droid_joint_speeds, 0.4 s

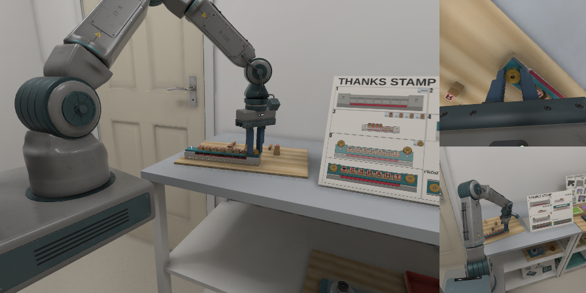R joints -10 37 -42 110 35 46 63, 504 -178 55, 1 1 -100, -91 41 0, 22. Torso joints 483. Base. Camera -148 -553 276, 76 59 -27, 61 -79 0

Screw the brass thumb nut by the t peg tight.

[0.26, -0.13, 0.36, 0.01, -0.31, -0.11, -1.40, 0.66, 0.000, 0.000, 0.000, 0.000]
